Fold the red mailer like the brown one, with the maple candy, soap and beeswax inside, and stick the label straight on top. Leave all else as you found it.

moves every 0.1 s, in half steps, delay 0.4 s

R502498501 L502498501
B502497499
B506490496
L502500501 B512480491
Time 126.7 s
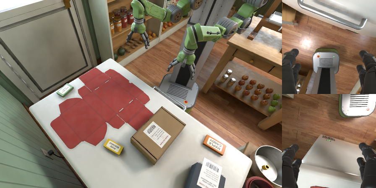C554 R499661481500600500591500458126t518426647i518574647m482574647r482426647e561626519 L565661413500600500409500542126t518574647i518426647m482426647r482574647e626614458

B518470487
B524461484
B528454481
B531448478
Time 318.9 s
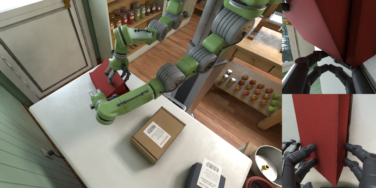C554 R471656387482598488583521551055t519467646i518538647m482538647r482466645e527620453 L444671370459557571529582450000t518505646i518494646m482493645r482504646e535620363

R515522513506498494500t500498500i500497499m500497499r500500501 Lt500488495i500517492m500516493r500485493
R519522515508498491500t500498501i500499500m500498500r500500502 Lt500490495i500515493m500513494r500487494
R520520514508500491500t500498500i500499500m500499500r500501501 Lt500489495i500517492m500515493r500485493
R523520516507500492500t500499500i500499500m500499500 Lt500487493i500519490m500517491r500482490
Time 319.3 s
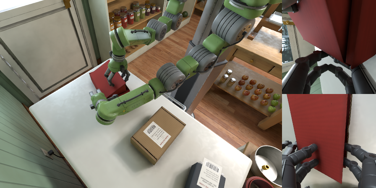C554 R472658388488599491584515552053t519468646i518537646m482537647r482468644e525618451 L444671370459557571529582450000t518505647i518494647m482493646r482504646e535620363

R525520517t500499500r500502500 Lt500486493i500521489m500519490r500480490
R526520519500500500500t500498500i500502500m500502500r500499500 Lt500484491i500523487m500521488r500478487
R518512513498500503500 Li500524487m500522488r500478487
Rt500498500 Lt500491495i500515493m500513494r500487493
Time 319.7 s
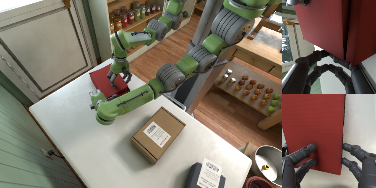C554 R475662390492600495584509553055t519465646i518536646m482536646r482463646e526619452 L444671370459557571529582450000t518504647i518494647m482493646r482504646e535620363

Lt500498499i500505498m500503499r500497499
Rm500501500r500504500 Lm500503498r500497498
R501498503501502498500t500503500i500497500m500497500 L503496495t500498498i500504498m500503498r500497498
R495482509497506498500t500508500i500492500m500492500r500508500 L513476466493502505500t500505499i500497499m500497499r500504499
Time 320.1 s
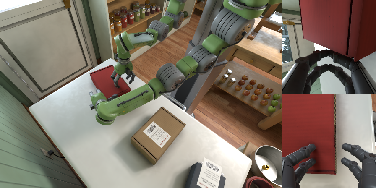C554 R479665393493600495584509553058t519463646i518537646m482537646r482459646e530622456 L444671370459557571529582450000t518504646i518494647m482494646r482504646e535620363

R487464515495514497500t500512500i500488500m500488500r500512500 L522458437484504512500t500518500i500484500m500484501r500517501
R484456521492520498500t500512500i500488500m500488500r500512500 L536462428469508522500t500525501i500476501m500477501r500526501
R480462523489522496500t500512500i500488500m500488500r500511500 L549474434456512528500i500478501m500480501
R474476529487526495500t500510500i500489500m500489500r500511500 L554480437448516530500t500510500i500487500
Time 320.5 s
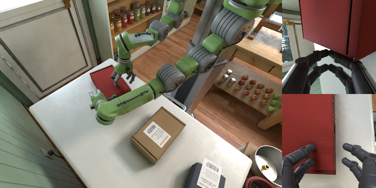C554 R479665393493600495585509552059t519463646i518537646m482537646r482460646e530622456 L444671369459557571529582450000t518506647i518493647m482492646r482505646e535620363

R467486534486532492500t500505500i500496500m500495500r500511500 L553482438445518529500i500495499
R464492535484534491500t500503500i500495500m500496500r500504500 L551484439445518524500
R464494535485534489500r500504500 L552484437444520521500
R464492535485534489500t500504499i500495498m500494498r500504499 L552484437444522519500
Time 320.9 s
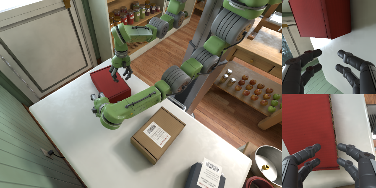C554 R476658396494599490591509540031t519477646i518524646m482524647r482473646e528618458 L450664354453565560514573433040t518529647i518473647m482473647r482526647e543622361

R466492536484534488500t500512495i500484493m500483493r500516494 L552482437443522516500t500499500i500501500m500501500r500499500
R467494534485534487500t500501500i500499500m500498500r500501500 L553482438442522513500
R467494534487534486500t500496502i500504502m500505502r500497502 L552484440441522510500
R466492536487532486500i500508504 L551484439441524506500
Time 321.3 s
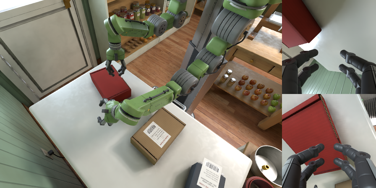C554 R468655403497598480599506516018t519483646i518517646m482517647r482481646e526617464 L461661339446575538492540409047t518531647i518468647m482469647r482532647e554629364

R466492536486532485500 L551484439443524502500
R465494533486532485500 L552484437443522500500
R467494534488532484500 L552484437440522496500
R467494534488532481500 L551484439440522492500
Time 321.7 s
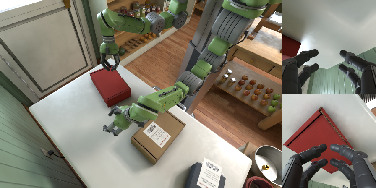C554 R461654410500595469599496490009t519487646i518512645m482511645r482487645e523616468 L473657324442580513474496404046t518531647i518469646m482469647r482531647e561634366

R467494534488532481500 L551486439442522488500
R467494534488530481500 L550484436442522485500
R468494532488528481500 L547484442446520486500
R479494520493518489500 L531490465466512490500
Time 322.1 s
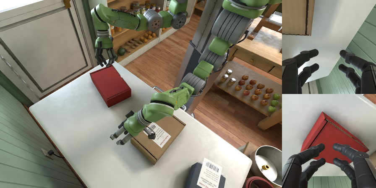C554 R453653416503591459593482467016t519484647i518516647m482516646r482484647e520615472 L483654309442580488458457420045t518531647i518469646m482469647r482531647e567639368

hold
hold
hold
hold
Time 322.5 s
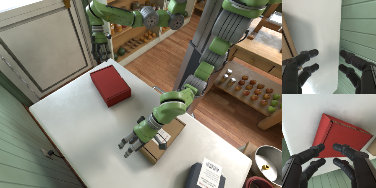C554 R445651423506586450579466450016t519484647i518516647m482516646r482484647e515613476 L494651295445575464442434452045t518531647i518469646m482469647r482531647e570643369

hold
hold
hold
B498499504
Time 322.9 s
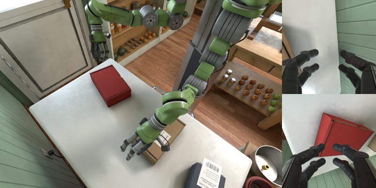C554 R444651424506586449578464448016t519484647i518516647m482516646r482484647e514612476 L495651293446574461440433457045t518531647i518469646m482469647r482531647e571644369

B493497515
B487493530
R506496506500500500500 B480489545
L508494507 B475486557
B471484565
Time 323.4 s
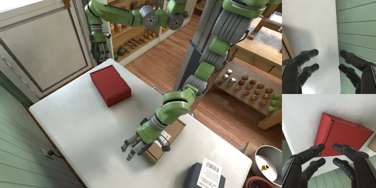C554 R445651423506586449578464449016t519484647i518516647m482516646r482484647e514612476 L497651293446574461440433456045t518531647i518469646m482469647r482531647e571644370

B469483569
R499500502 B469483569
B472484565
B475486558
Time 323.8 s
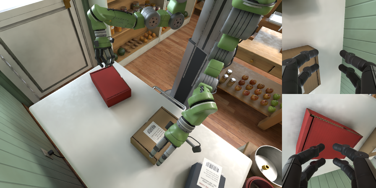C554 R457651410514586451585464461016t519484647i518516647m482516646r482484647e517612474 L527651289452574453447433448045t518531647i518469646m482469647r482531647e587644375

B480489547
B486492533
B493496517
hold
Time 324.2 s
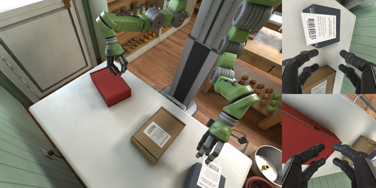C554 R476651396523586454591464479016t519484647i518516647m482516646r482484647e522612470 L570650292462574444459433438045t518531647i518469646m482469647r482531647e611644388

hold
hold
hold
hold
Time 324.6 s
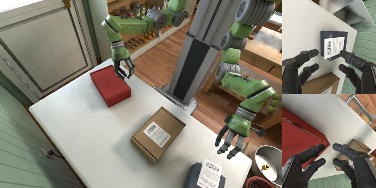C554 R485651392527586456592464486016t519484647i518516647m482516646r482484647e525612468 L587650296467574441464433435045t518531647i518469646m482469647r482531647e622644396

hold
hold
hold
hold
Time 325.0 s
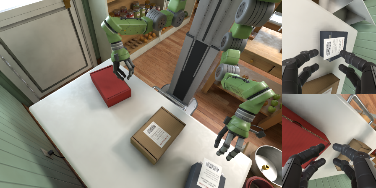C554 R484651391527586457592464486016t519484647i518516647m482516646r482484647e525612468 L586651295467574442464433435045t518531647i518469646m482469647r482531647e622644396

R494500503 L500500500
R465500513499508493500 L499506497
R434502523500516488500 L496514495
R418504527499518486500 L492518493
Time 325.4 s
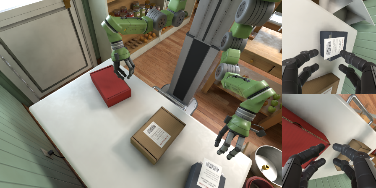C554 R484651391527586456592464486016t519484647i518516647m482516646r482484647e525612468 L586651295467574441464433435045t518531647i518469646m482469647r482531647e622644396

R415506528499518486500 L492520491
R415504528499518486500 L493520489
R418504527500518484500 L493520492
R418504527502518485500 L495518493
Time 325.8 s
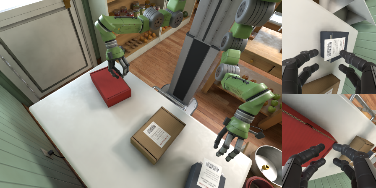C554 R475652394529584454589459480016t519484647i518516647m482516646r482484647e520611468 L586653294467574442464433435045t518531647i518469646m482469647r482531647e622644396

R418502527501518487500 L496518491
R417504529501518487500 L494520490
R423504526501518487500 L493518492
R453502517500512491500 L498510496
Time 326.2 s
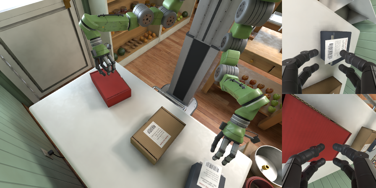C554 R456653400534580450579447469016t519484647i518516647m482516646r482484647e506606468 L584658291468574442464433435045t518531647i518469646m482469647r482531647e621645395

R485500506
hold
R506496501501500503500 L504498500500502500500
hold
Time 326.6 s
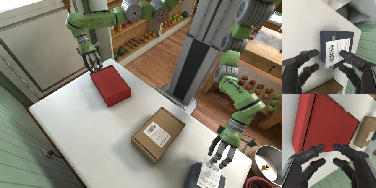C554 R439654405536576446568439460016t519484647i518516647m482516646r482484647e490599468 L582662289468574442464433435045t518531647i518469646m482469647r482531647e621645395

L502500501500500500500
L500500500t500496500i500503500m500504500r500497500
L497508494t500494500i500505500m500506500r500494500
L492518486t500494500
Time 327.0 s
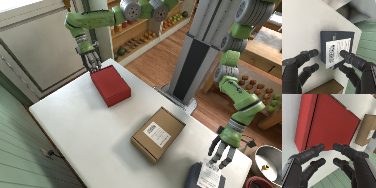C554 R439654405536576446568439459016t519484647i518516647m482516646r482484647e488598468 L582662289467574442463433435045t518531647i518469646m482469647r482531647e621645394

L489514478t500494500i500505500m500506500r500494500
L489508475t500494500i500505500m500506500r500494500
L491502479t500494500i500505500m500506500r500494500
L493502487t500494500i500505500m500506500r500494500
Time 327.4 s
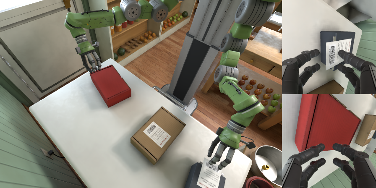C554 R439654405535577446568439459016t519484647i518516647m482516646r482484647e488598468 L582664288467574442464433435038t518526647i518472646m482473647r482527647e621645394

L498502496t500494500i500505500m500506500r500494500
L502500504t500494500i500505500m500506500r500494500
Lt500494500i500505500m500506500r500494500
L504498505t500494500i500505500m500506500r500494500
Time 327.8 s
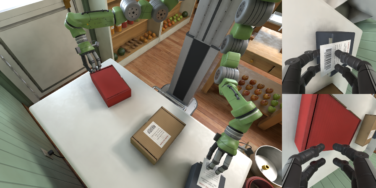C554 R439654405535577446568440459016t519484647i518516647m482516646r482484647e488598468 L579666283467575442464433435025t518519647i518478646m482480647r482520647e619644390

L504500505t500494499i500505500m500506499r500494499
L505500507t500499499i500505500m500506499r500494499
L505500507i500505500m500501499r500499499
L505500507i500505500
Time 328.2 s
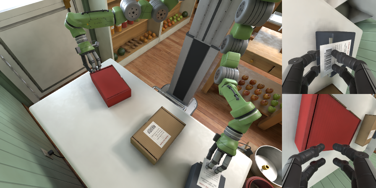C554 R439654405535577446568440459016t519484647i518516647m482516646r482484647e488598468 L579666283467574442464433435012t518511647i518484646m482487647r482514647e619644390

R503498502 L505498507i500505500r500499500
L507496508i500505500m500499500r500499500
Li500502499m500502499r500497499
L503496506t500494498i500507496m500508497r500491496
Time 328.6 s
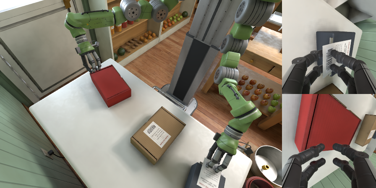C554 R439654405535577446568440459016t519484647i518516647m482516646r482484647e488598468 L579666284467574441464433435005t518511647i518489647m482491647r482511647e619644391

Lt500490496i500513493m500514494r500485493
L500496500t500489495i500514493m500514493r500484493
L498476492m500512494r500486493
L493452484m500511495
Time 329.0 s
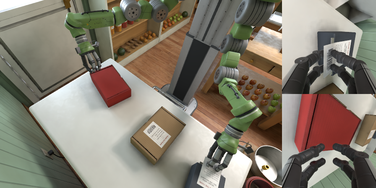C554 R439654405535577446568440459016t519484647i518516647m482516646r482484647e488598468 L580665284467574442464433435002t518511646i518493647m482492646r482511647e620645391

L490438481i500510495
L490436481
L489436482
L484438488
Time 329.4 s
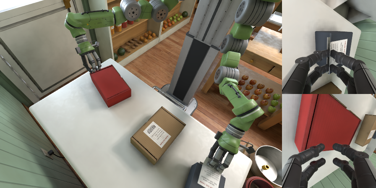C554 R439654405535577446568440459016t519484647i518516647m482516646r482484647e488598468 L579662283467574442464433435000t518508646i518496645m482496644r482508645e619644390

L464450514500504500500
L449466538500506500500
L463484532
hold
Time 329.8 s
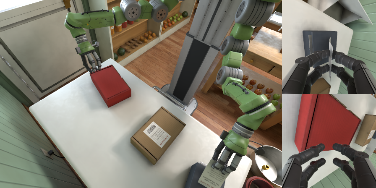C554 R439654405535577446568440459016t519484647i518516647m482516646r482484647e488598468 L576648279467574442464433435000t518508646i518496644m482496644r482508645e617637383

L501498503
hold
hold
hold
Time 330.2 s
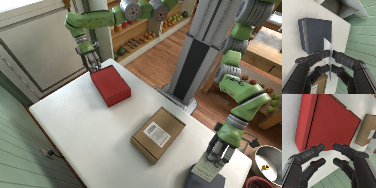C554 R439654405535577446568439459016t519484647i518516647m482516646r482484647e488598468 L568642284466574442462433436000t518508646i518496644m482496644r482508645e613634383

L503498499
L504498500
Lt500490495i500509496m500509496r500486493
hold
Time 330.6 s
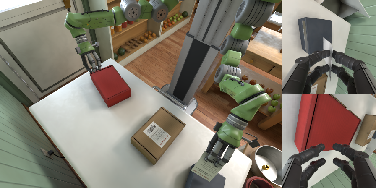C554 R439654405535577446568440459016t519484647i518516647m482516646r482484647e488598468 L568642284466574443462433436000t518508646i518496644m482496644r482508645e613634383

hold
L471498532500504500500
L439498564501508498500
L429498577501510498500
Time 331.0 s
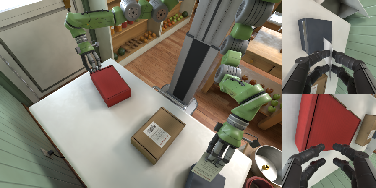C554 R439654405535577446568439459016t519484647i518516647m482516646r482484647e488598468 L569642284466574443462433436000t518508646i518496644m482496644r482508645e613634383

L430498575500510500500
L431498573502508501500
L431500573502508501500
L432500572502510501500
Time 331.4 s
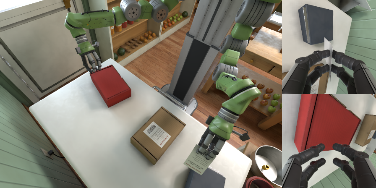C554 R439654405535577446568440459016t519484647i518516647m482516646r482484647e488598468 L560642292464575444459434437000t518508645i518496644m482496644r482508645e611635386

L431502573502510501500
L432498572500508500500
L431498573500508500500
L431498573500510500500
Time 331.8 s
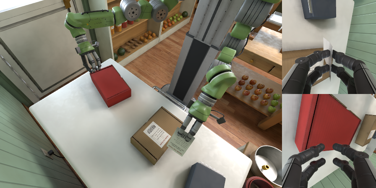C554 R439654405535577446568439459016t519484647i518516647m482516646r482484647e488598468 L544642309461575447455434440000t518508645i518496644m482496644r482508645e607638394

L434500573502510501500
L434500573502508501500
L432500572500508500500
L432500572500510500500
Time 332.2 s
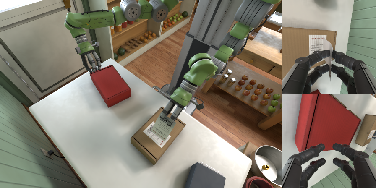C554 R439654405535577446568439459016t519484647i518516647m482516646r482484647e488598468 L529642324458575449451434443000t518508645i518496644m482496644r482508645e602638401

L432498572502510501500
L432498572502508501500i500508497m500508497
L433498574500510500500
L434498573499510502500
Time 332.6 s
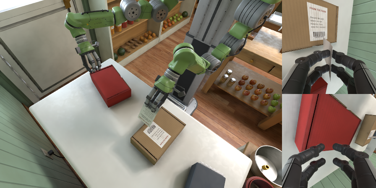C554 R439654405535577446568439459016t519484647i518516647m482516646r482484647e488598468 L513643340455575452448434446000t518508645i518496644m482496644r482508645e596638406

L432498572501508503500
L434500573502508501500
L434498573500510500500
L432498572499510502500
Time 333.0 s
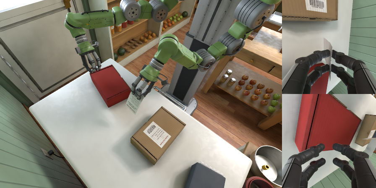C554 R438654405535577446568439459016t519484647i518516647m482516646r482484647e488598468 L498643356452575455444434450000t518508645i518496645m482496645r482507645e589636411

L432498572501508503500
L434498573501508503500
L434498573499510502500
L434500573499510502500
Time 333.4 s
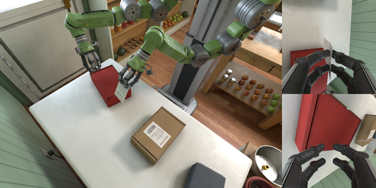C554 R438654405535577446568439459016t519484647i518516647m482516646r482484647e488598468 L482643372449575459441434453000t518508645i518496645m482496645r482507645e581632416

L438498568499508502500
L464498544
hold
L504496500502502501500
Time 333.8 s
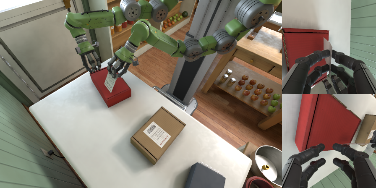C554 R438654405535577446568440459016t519484647i518516647m482516646r482484647e488598468 L467643388446575462439434457000t518508645i518496645m482496645r482507645e573627421

Le498508496
hold
hold
R510498490497500498500 L504520500499500502500
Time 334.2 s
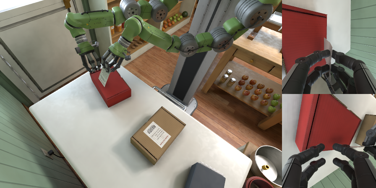C554 R438654405535576446568439459016t519484647i518516647m482516646r482484647e488598468 L459643396445575463438433459000t518507645i518496645m482496645r482507645e567623425

R517500475493500496500 L509542500499498502500
R522502469493500496500 L516546504
R520498468493500496500 L522538510
R521500471491500495500 L524534514t501489495r500485493
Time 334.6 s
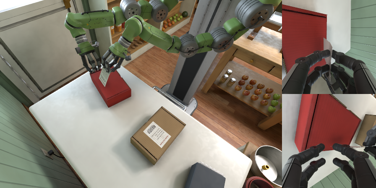C554 R439654405536576446568439459016t519484647i518516647m482516646r482484647e488598468 L460643396444575463438433459000t518508645i518496645m482496645r482507645e567623425

R521500471491500495500 L522532515
R528504463 L516526512
R533506454 L514520508
R537508452 L513516505
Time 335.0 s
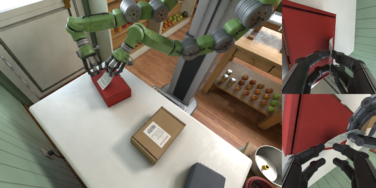C554 R442654398538572442566435462016t519484647i518516647m482516646r482484647e489599466 L463653397444574463438433459000t518507645i518496645m482496645r482507645e571629426

R537506454 L511516504
R525504473 L508508502
hold
hold
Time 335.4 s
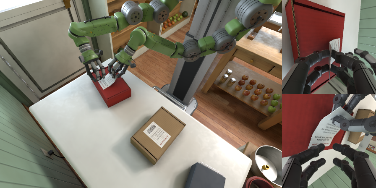C554 R448656389540570440565432464016t519484647i518516647m482516646r482484647e491601462 L466658399444574463438433459000t519507645i518495645m482495645r482507645e575633427

hold
hold
hold
R507496499
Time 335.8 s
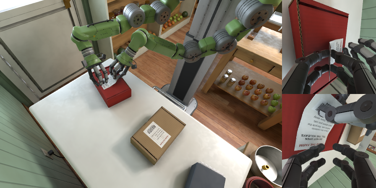C554 R451657384540570440565433464016t519484647i518516647m482516646r482484647e493603460 L467660400444574463438433459000t519507645i518495645m482495645r482507645e576634427

R507494499
hold
hold
hold
R504498500495500497500 L503500502
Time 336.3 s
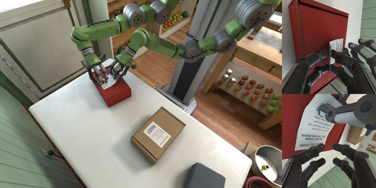C554 R451657384540570440565432464016t519484647i518516647m482516646r482484647e494603460 L466660400444574463438433459000t519507645i518495645m482495645r482507645e576634427

R507498499490500494500 L504500505
R506498501488500493500 L503502506
R506502501489500491500 L503502506
R504510500
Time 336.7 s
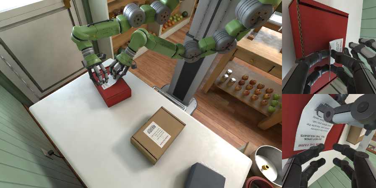C554 R451657384540570440565432464016t519484647i518516647m482516646r482484647e494603460 L466660400444574463438433459000t519507645i518495645m482495645r482507645e576634427

R504520500
R504526500
R504524500
R506516501
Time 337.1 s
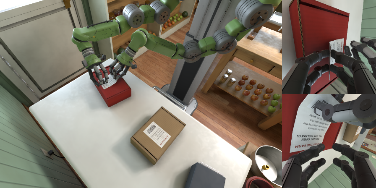C554 R452657383543562435561426470016t519484647i518516647m482516646r482484647e492604461 L467661401444574463438433459000t519507645i518495645m482495645r482507645e576635427

Rt500495502 Lt499490494m501509496r501485491
Rt500493503
R509508500t500491503
Rt500490503 Lt500492496i501507497m501507497r501489494
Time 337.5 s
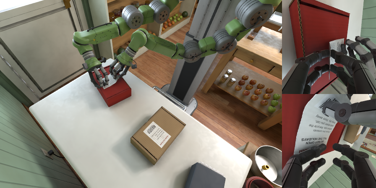C554 R452661383544561434560426471012t519488645i518516647m482516646r482484647e491606460 L467661401444574463438433459000t519507645i518495645m482495645r482507645e576635427

R509510500t500488504 Lt500497499i500502499m500502499r500496498
R509514500t501487504 L502496501t500501500i500499500m500499500r500501500
R509516500t501486505 L502494501t500501500i500499500m500499500r500501500
R509518500t501485505 Lt500502500i500498500m500498500r500502500
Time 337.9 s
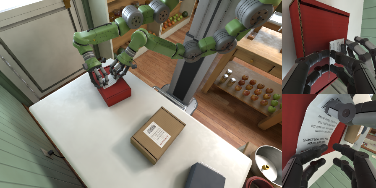C554 R451661383543562434561426471010t518490644i518516647m482516646r482484647e491606460 L467661401444574463438433459000t518507645i518495645m482495645r482507645e576635427

R509518500t501484505 L502496501t500502500i500498500m500498500r500502500
Rt501482506 L503494499t500506500i500492500m500493500r500506500
R509516500500500500500t501480506 Lt500506501i500490501m500492501r500506501
Rt501479507 L508494498t500505501i500489500m500493501r500505501
